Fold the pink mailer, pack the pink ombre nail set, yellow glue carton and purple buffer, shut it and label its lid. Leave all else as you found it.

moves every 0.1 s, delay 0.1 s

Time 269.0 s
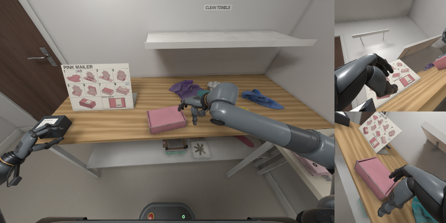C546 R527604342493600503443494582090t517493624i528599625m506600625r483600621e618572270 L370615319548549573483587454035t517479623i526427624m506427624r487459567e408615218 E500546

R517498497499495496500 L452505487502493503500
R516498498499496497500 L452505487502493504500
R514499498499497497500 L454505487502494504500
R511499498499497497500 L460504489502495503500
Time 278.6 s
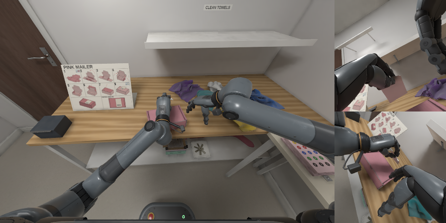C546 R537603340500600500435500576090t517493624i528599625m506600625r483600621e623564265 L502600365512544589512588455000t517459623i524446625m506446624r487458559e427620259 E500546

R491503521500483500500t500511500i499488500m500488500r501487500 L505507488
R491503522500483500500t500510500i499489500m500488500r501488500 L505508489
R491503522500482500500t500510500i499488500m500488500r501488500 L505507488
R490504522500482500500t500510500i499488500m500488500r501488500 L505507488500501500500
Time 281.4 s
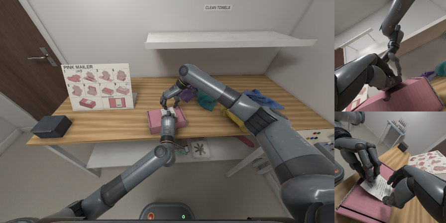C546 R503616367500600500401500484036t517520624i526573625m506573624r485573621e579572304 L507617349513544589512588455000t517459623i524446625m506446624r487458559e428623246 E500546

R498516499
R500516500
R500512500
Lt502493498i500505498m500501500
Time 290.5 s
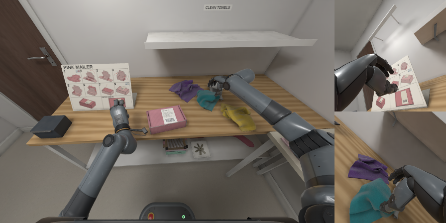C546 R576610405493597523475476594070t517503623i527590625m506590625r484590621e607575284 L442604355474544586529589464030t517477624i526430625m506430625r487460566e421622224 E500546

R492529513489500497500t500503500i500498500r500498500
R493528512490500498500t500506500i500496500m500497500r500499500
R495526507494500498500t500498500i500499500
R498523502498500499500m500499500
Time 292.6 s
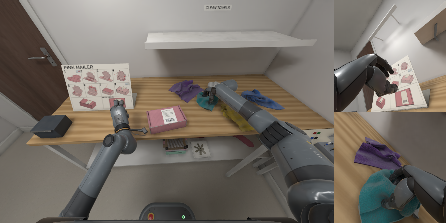C546 R573635410498600508474492596050t517514624i527581625m506579624r484580621e592579295 L442604355474544586529589464030t517477624i526430625m506430625r487460566e421622225 E500546

Rt500504500i500495500m500495500r500495500
Rt500504500i500495500m500495500r500495500
Rt500504500m500495500r500495500
Rt500505500i500495500m500495500r500495500
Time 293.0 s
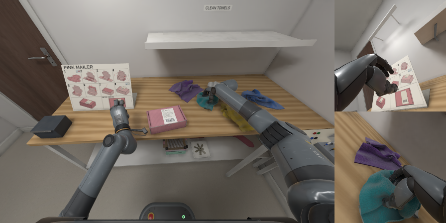C546 R573635410498600508474492596044t517516624i526578625m506575625r485575621e592579295 L442604355474544586529589464030t517477624i526430625m506430625r487460566e421622225 E500546

Rm500495500r500495500
Rt500505500i500495500m500494500r500495500
Rt500505500i500495500m500494500r500495500
Rt500506500i500495500m500494500r500495500
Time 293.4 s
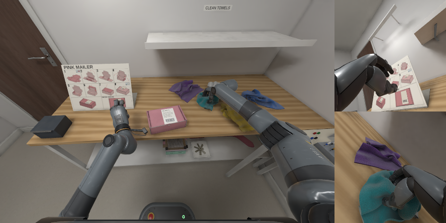C546 R573635410498600508474492596039t517518624i526575625m506571625r485570621e592579295 L442604355474544586529589464030t517477624i526430625m506430625r487460566e421622225 E500546

Rt500506499i499495500m500493499r500495500
Rt500507499i499494500m500493499r500495500
Rt500502500i499494500m500498499r500495500
Ri499493500r500494500
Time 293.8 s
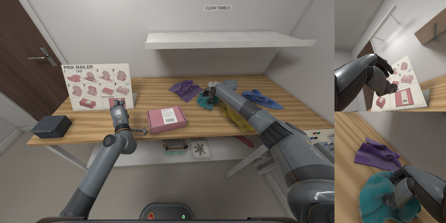C546 R573635410498600508474492596032t517521624i526572625m506567625r486566621e592579295 L442604355474544586529589464030t517477624i526430625m506430625r487460566e421622225 E500546

Ri499492499m500499499r501494500
Rt500506499i500496499m500498499r500497499
Rt500513498i499493498m500496499r500498499
Rt501519496i499491497m500495499
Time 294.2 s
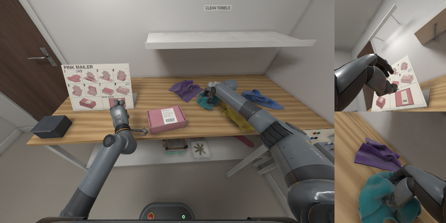C546 R573635410498600508474492596031t517519624i525568625m506566624r486562622e592579295 L442604355474544586529589464030t517477624i526430625m506430625r487460566e421622225 E500546

Rt501519496i499490498m500495499
Rt501516496i499491498m500495499r500498500
Ri499491498m500495499r500497500
R500502499499500500500m500494499
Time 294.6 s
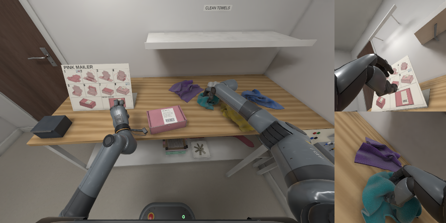C546 R573635410498600508474492596020t517528623i525565624m506564624r486562621e592579295 L442604355474544586529589464030t517477624i526430625m506430625r487460566e421622225 E500546

R500490498499499500500t501513497r500496499
R499477497499498500500t501514496
R498468496500497500500i499492498m500494498r500496499
R497464496500496500500i499492498
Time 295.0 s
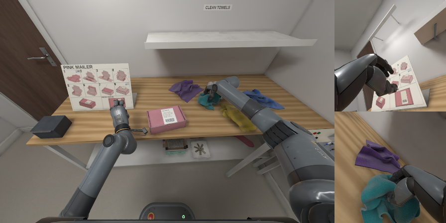C546 R573629409498600507472493596015t517531623i525563624m506563625r486560621e594578294 L442604355474544586529589464030t517477624i526430625m506430625r487460566e421622224 E500546

R498465497500497500500t501512497
R498470498500497500500
R499482498i499492498m500494498r500497500
Rt501513497
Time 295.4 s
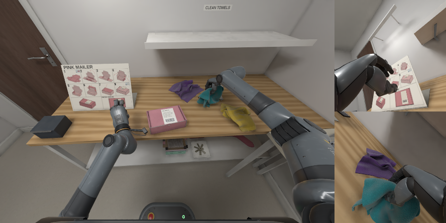C546 R572615408498600507467493594014t517531623i525562624m506562625r486559621e597573294 L442604355474544586529589464030t517477624i526430625m506430625r487460566e421622224 E500546

hold
R500500500i499491497m500493498r500496499
Rt501514496
hold
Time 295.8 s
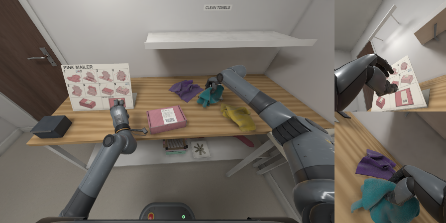C546 R572615407498600507467493594014t517531623i525562625m506562625r486558622e598572294 L442604355474544586529589464030t517477624i526430625m506430625r487460566e421622224 E500546

R500499500i499490497m500493497
hold
R499499500
Rr500496499
hold
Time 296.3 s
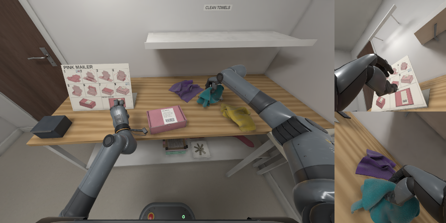C546 R572615407498600507467493594014t517531623i525561625m506561625r486558622e598572294 L442604355474544586529589464030t517477624i526430625m506430625r487460566e421622224 E500546

hold
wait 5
R496499493500494500500
R490499486499487500500
R488498483499483499500
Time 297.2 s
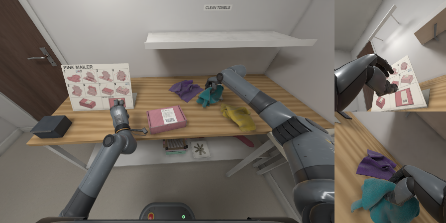C546 R571615406498600507464493593014t517531623i525561625m506561625r487557622e598572293 L442604355474544586529589464030t517477624i526430625m506430625r487460566e421622224 E500546

R486498482499481499500
R486499481499481499500
R486499481499481499500
R486498482499481500500
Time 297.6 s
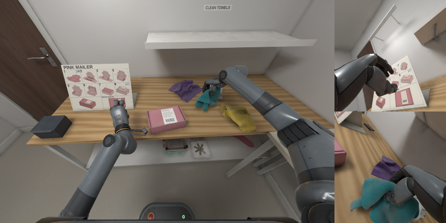C546 R566614399498600505440495580013t519531623i525561625m506561625r487556622e601572291 L442604355474544586529589464030t517477624i526430625m506430625r487460566e421622224 E500546

R486498482499481500500e502497500
R486498481499481499500e502497500
R486498481499482499500t499514496e501497502
R486498481498481499500
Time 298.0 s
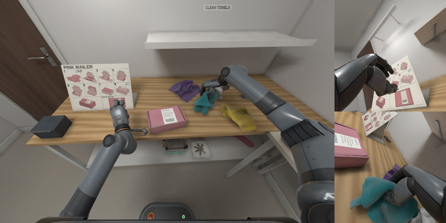C546 R560614390498600503420497560013t520532623i525561625m506561625r487556622e602572290 L442604355474544586529589464030t517477624i526430625m506430625r487460566e421622224 E500546

R486498482498481499500
R485499482499481499500
R487502482499482499500m500494498
R490512485499486500500
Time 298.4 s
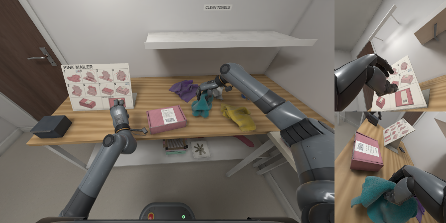C546 R554613382500600501407499536012t521532623i525562625m506560625r487556622e602571291 L442604355474544586529589464030t517477624i526430625m506430625r487460566e421622224 E500546

R493522490499491500500m500494498
R496527495
R498526499i499490497
R499526499
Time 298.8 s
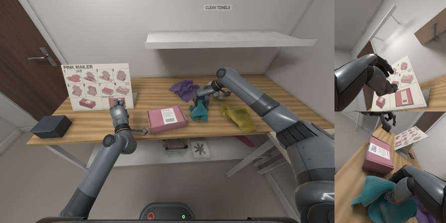C546 R550621378500600500403500522012t521532623i525562625m506560625r487555621e600575291 L442604355474544586529589464030t517477624i526430625m506430625r487460566e421622224 E500546

R499524499t498514496
R500515499m500494498
R500505499500499500500
Rr500498500
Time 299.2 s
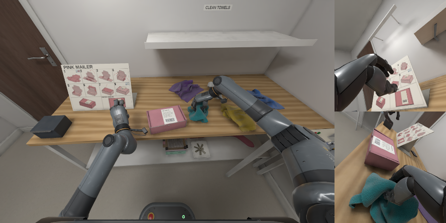C546 R550630377500600500403500523012t521532623i525562625m506560625r487555621e599578290 L442604355474544586529589464030t517477624i526430625m506430625r487460566e421622224 E500546

R500499500500500500500t497515495m500493497
hold
Rr500498499
Rt497514496m500494498r500499499
R500501500t497504498i500499499m500503499r499508501
R500503500t496485501i502516501m500519501r498521502
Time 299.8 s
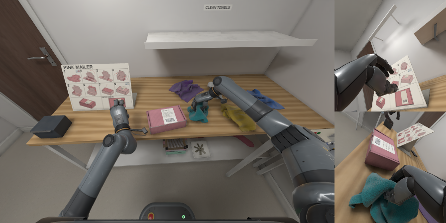C546 R550630377500600500403500522012t521532623i525562625m506560625r487555622e599578290 L442604355474544586529589464030t517477624i526430625m506430625r487460566e421622224 E500546

R500504500t496472500i503527500m500525500r497532500
R500504500t497471500i503527499m500521500r498524499
R500503500i502516498m500516498
R500503500t500493499i501505499m500509499r499507498
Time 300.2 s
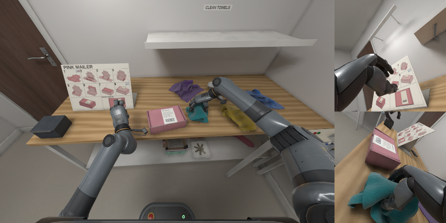C546 R550632377500600500402500522065t517506624i527589625m506585626r484586622e598579290 L442604355474544586529589464030t517477624i526430625m506430625r487460566e421622224 E500546

R500502500t500499500m500505499
hold
R500501500
hold
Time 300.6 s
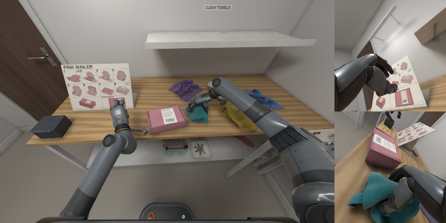C546 R550633377500600500402500522072t517502624i528591624m506591624r483591621e598579290 L442604355474544586529589464030t517477624i526430625m506430625r487460566e421622224 E500546

hold
R500497500
R500486500
R500473500
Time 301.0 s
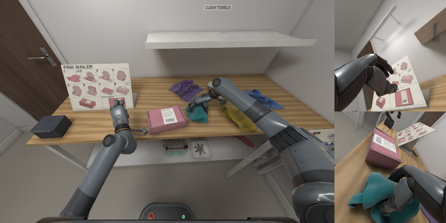C546 R550632377500600500402500522072t517502624i528591624m506591624r483591621e598579290 L442604355474544586529589464030t517477624i526430625m506430625r487460566e421622224 E500546

R500466500e507485500
R500464499
R500464499
R500465499
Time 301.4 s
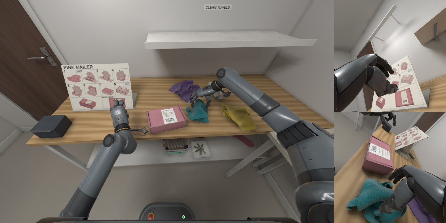C546 R550617377500600500402500522072t517502624i528591624m506591624r483591621e601574291 L442604355474544586529589464030t517477624i526430625m506430625r487460566e421622225 E500546

R502464498500502500500
R505465494500504500500
R512470484500509500500
R517477476500514500500
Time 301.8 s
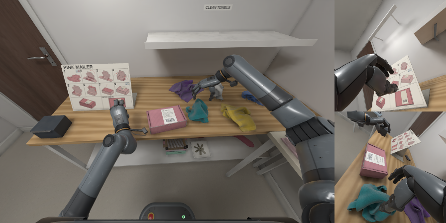C546 R552602375500600500404500526072t517502624i528591624m506591624r483591621e604569290 L442604355474544586529589464030t517477624i526430625m506430625r487460566e421622224 E500546

R521483472500517500500e533488464
R520486472500517501500e530485463
R517489475499515501500
R514491479499513500500
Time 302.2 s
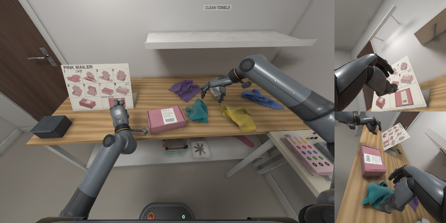C546 R560595364500600501413500549072t517502624i528591624m506591624r483591621e617564276 L442604355474544586529589464030t517477624i526430625m506430625r487460566e420622225 E500546

R508495488
R503498496500502500500
hold
hold
